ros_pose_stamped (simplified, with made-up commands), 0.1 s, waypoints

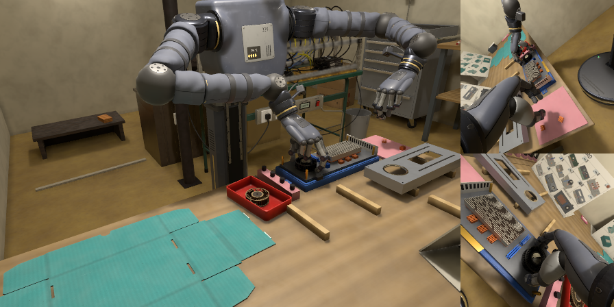R 462 -92 46, -1 0 -100, 97 23 -1, 70, tips 15 4 124, 24 89 125, 6 89 125, -10 40 61, -22 40 55. L 460 234 115, 0 0 -100, 2 100 0, 21, tips 15 -29 124, 24 -65 125, 7 -64 125, -10 -40 66, -22 -39 60. Base. Camera 1061 -686 468, -78 46 -43, 53 85 -4
right_pose: {position: {x: 0.4615, y: -0.0919, z: 0.0462}, orientation: {x: -0.621, y: -0.783, z: 0.002, w: 0.003}}
right_gripper: {position: 0.0698}
right_thumb: {thumb_x: 0.0149, thumb_y: 0.0041, thumb_z: 0.1243}
right_index: {index_x: 0.0238, index_y: 0.0889, index_z: 0.1254}
right_middle: {middle_x: 0.0065, middle_y: 0.0890, middle_z: 0.1252}
right_ring: {ring_x: -0.0099, ring_y: 0.0405, ring_z: 0.0614}
right_little: {little_x: -0.0219, little_y: 0.0400, little_z: 0.0554}
left_pose: {position: {x: 0.4595, y: 0.2344, z: 0.1155}, orientation: {x: -0.010, y: -1.000, z: 0.002, w: 0.002}}
left_gripper: {position: 0.0208}
left_thumb: {thumb_x: 0.0147, thumb_y: -0.0288, thumb_z: 0.1242}
left_index: {index_x: 0.0241, index_y: -0.0647, index_z: 0.1255}
left_middle: {middle_x: 0.0067, middle_y: -0.0644, middle_z: 0.1254}
left_ring: {ring_x: -0.0099, ring_y: -0.0402, ring_z: 0.0660}
left_little: {little_x: -0.0216, little_y: -0.0393, little_z: 0.0595}
base: {forward: 0.0000, left: 0.0000, turn_left: 0.000}

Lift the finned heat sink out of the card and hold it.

right_pose: {position: {x: 0.4617, y: -0.0919, z: 0.0511}, orientation: {x: -0.621, y: -0.784, z: 0.002, w: 0.003}}
right_gripper: {position: 0.0704}
right_thumb: {thumb_x: 0.0150, thumb_y: 0.0036, thumb_z: 0.1243}
right_index: {index_x: 0.0238, index_y: 0.0892, index_z: 0.1254}
right_middle: {middle_x: 0.0065, middle_y: 0.0893, middle_z: 0.1252}
right_ring: {ring_x: -0.0099, ring_y: 0.0402, ring_z: 0.0640}
right_little: {little_x: -0.0209, little_y: 0.0390, little_z: 0.0594}
left_pose: {position: {x: 0.4601, y: 0.2343, z: 0.1154}, orientation: {x: -0.008, y: -1.000, z: 0.002, w: 0.003}}
left_gripper: {position: 0.0210}
left_thumb: {thumb_x: 0.0147, thumb_y: -0.0289, thumb_z: 0.1242}
left_middle: {middle_x: 0.0067, middle_y: -0.0643, middle_z: 0.1254}
left_ring: {ring_x: -0.0099, ring_y: -0.0403, ring_z: 0.0652}
left_little: {little_x: -0.0215, little_y: -0.0393, little_z: 0.0596}
